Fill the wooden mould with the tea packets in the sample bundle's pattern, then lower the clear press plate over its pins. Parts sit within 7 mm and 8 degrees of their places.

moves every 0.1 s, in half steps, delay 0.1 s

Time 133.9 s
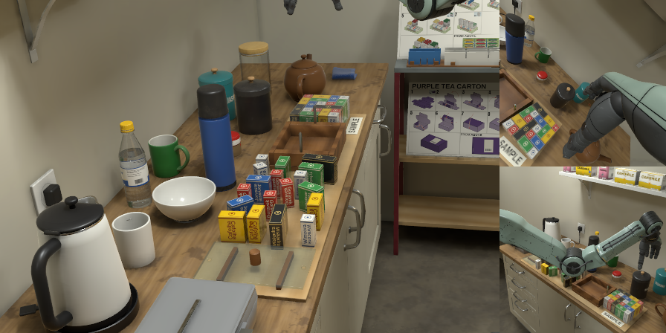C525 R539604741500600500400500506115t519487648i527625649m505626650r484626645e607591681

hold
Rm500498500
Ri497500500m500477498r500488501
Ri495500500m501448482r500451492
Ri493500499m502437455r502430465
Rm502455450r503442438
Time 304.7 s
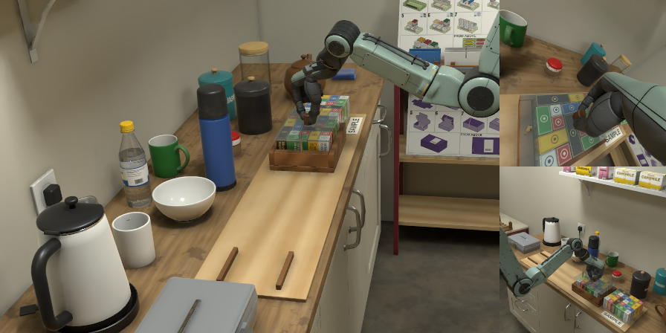C525 R526660675498600503447496585007t520537648i521572650m508554576r487552567e622633619

hold
Rt501512497i501489497
Rt500505499i500496499
Rt500499500i501500500
Ri500500499
Rt500499500i500500499
Ri500501500
Rt500498500i500502500
Rt500494500i499508500m500500502r500499503
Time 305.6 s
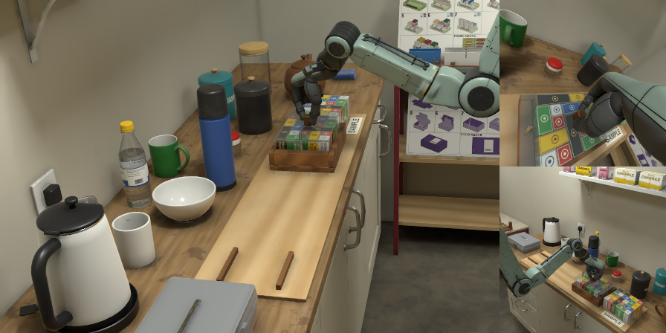C525 R526661675498600503447496585011t519534649i521574650m508554576r487552567e622633619

Rt500491500i498510500m500496505r500499506
Rt500494500m500499506r500499506
Rt500498500m500499508r500499506
Rt500501500m500500504r500498505
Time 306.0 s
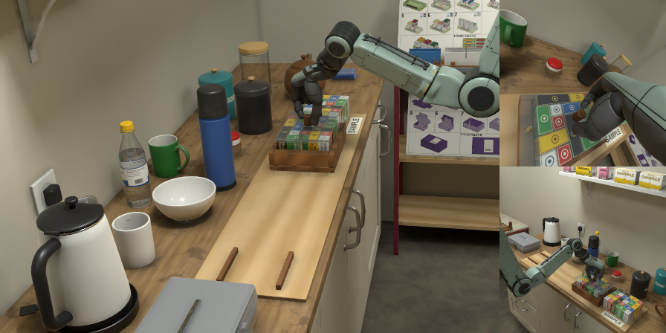C525 R526661675498600503447496585023t519527649i520584650m508552581r487551574e622633619

Rm500500503r500498505
Rm500500503
hold
Rm500500503
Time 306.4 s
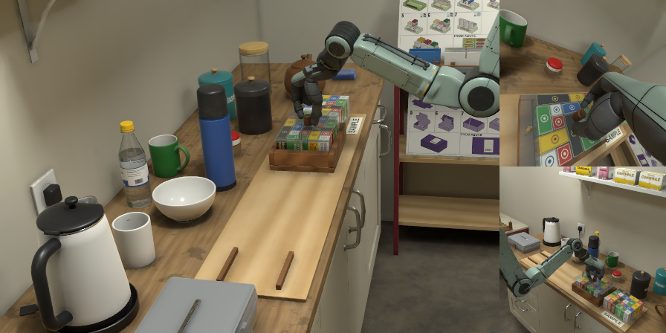C525 R526661675498600503447496585022t519528649i520585650m508552586r487549579e622633619

Rm500501502
Rm500501502
R500498500
R500484500
R501466499t500499500i500501500
R506440497t500495500i500504500
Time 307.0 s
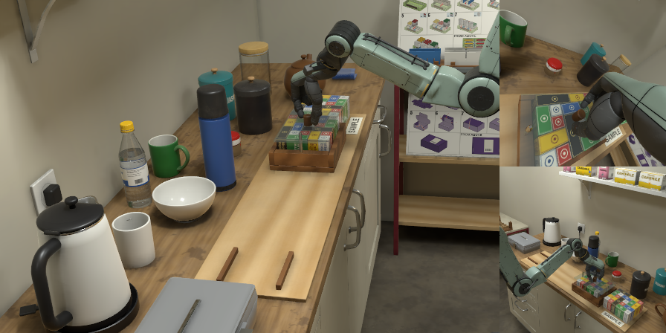C525 R526660675498600503447496585022t519528649i520585650m508552589r487549579e622633619

R510418495t500492500i500508500
R528410487t500490500i500509500
R548416477
R565436467
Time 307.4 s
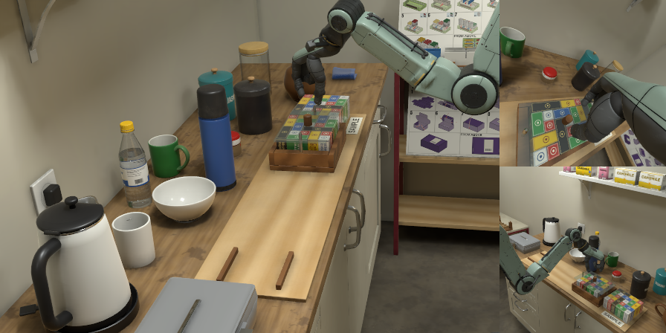C525 R529643674497600504447495585033t519520649i520593650m508552589r487549579e619632621

R573452464
R562470470
R546484479
R524496489
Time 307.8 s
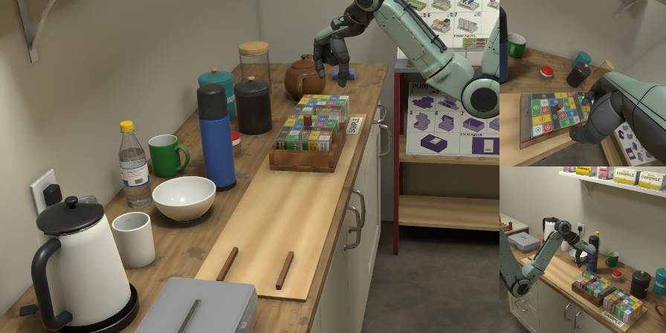C525 R543631667497600504447495585038t519516649i520595650m508552589r487549579e624634618

R506500497
hold
hold
hold
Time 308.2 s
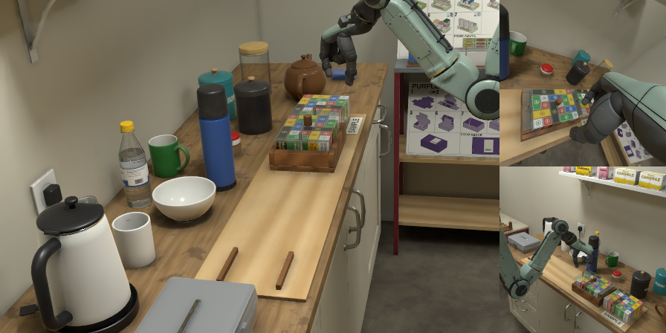C525 R546631665498600503447496585038t519516649i520595650m508552589r487549579e625634617

hold
hold
hold
hold
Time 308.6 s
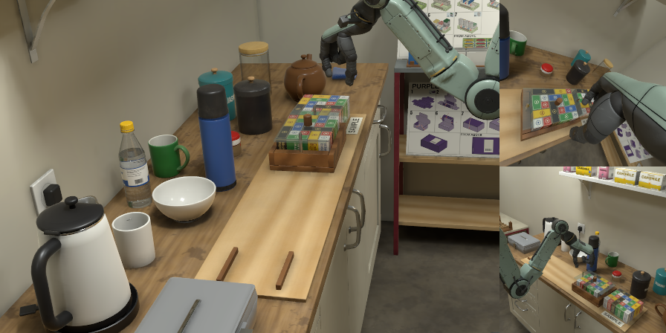C525 R546631665498600503447496585038t519516649i520595650m508552589r487549579e625634617

hold
hold
hold
hold
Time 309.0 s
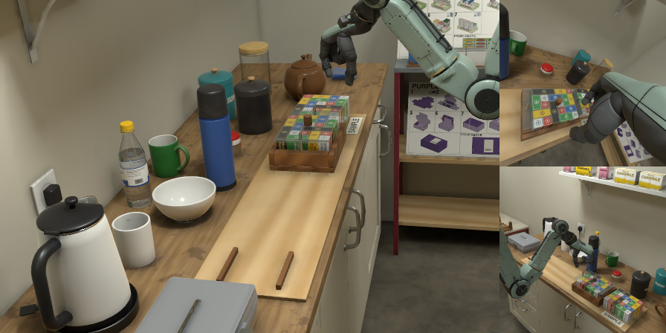C525 R546631665498600503447496585038t519516649i520595650m508552589r487549579e625634617

done
